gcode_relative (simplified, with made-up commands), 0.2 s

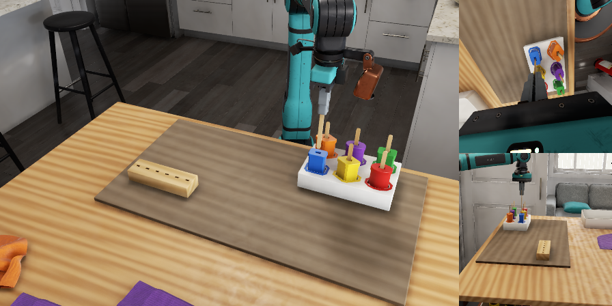R 446 285 1116, 0 0 -100, -98 -21 0, 2. Camera 1287 686 1652, -62 -52 -59, -62 78 -4

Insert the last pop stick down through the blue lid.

G91 G1 X-0.2 Y0.3 Z-11.1 A0.0 B0.0 C0.0 S0.2
